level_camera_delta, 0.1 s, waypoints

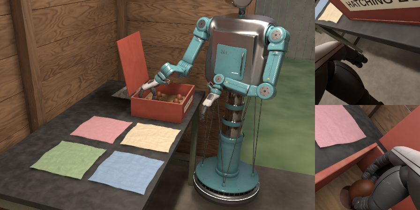R -51 729 1762, -7 100 0, -100 -7 4, 37, tips 14 20 124, 21 71 125, 4 72 126. L 316 821 1774, 7 99 7, 67 -10 73, 96, tips 15 12 123, 21 -106 124, 4 -106 125. Base. Camera 1618, 1 39 92, 100 -1 0

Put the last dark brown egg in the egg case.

R500508500501500499486t500511498i500494499m500496499 L500501500500500501500 B500500499
